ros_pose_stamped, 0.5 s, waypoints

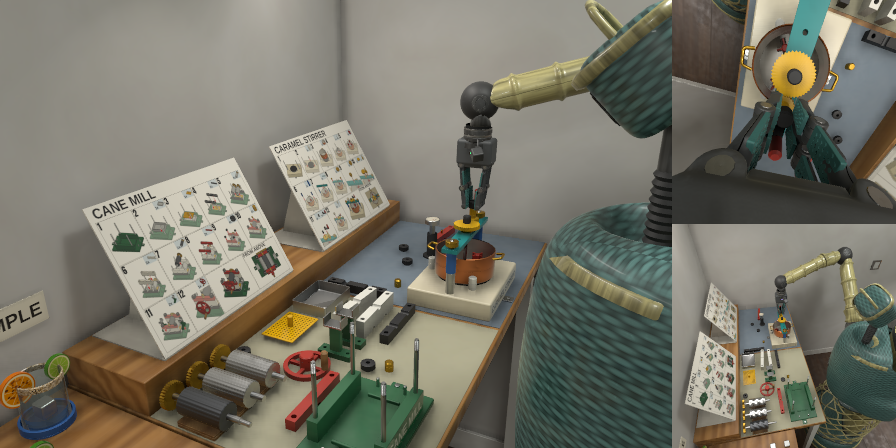R 609 -258 220, 0 1 -100, 89 45 0, 17. Base. Camera -284 712 632, 79 -51 -34, -55 -83 -3
pose: {position: {x: 0.6093, y: -0.2583, z: 0.2198}, orientation: {x: -0.523, y: -0.852, z: -0.005, w: 0.006}}
gripper: {position: 0.0171}
base: {forward: 0.0000, left: 0.0000, turn_left: 0.000}

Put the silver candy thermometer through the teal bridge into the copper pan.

pose: {position: {x: 0.6097, y: -0.2594, z: 0.2267}, orientation: {x: -0.523, y: -0.852, z: -0.002, w: 0.002}}
gripper: {position: 0.0313}
base: {forward: 0.0001, left: 0.0000, turn_left: 0.000}
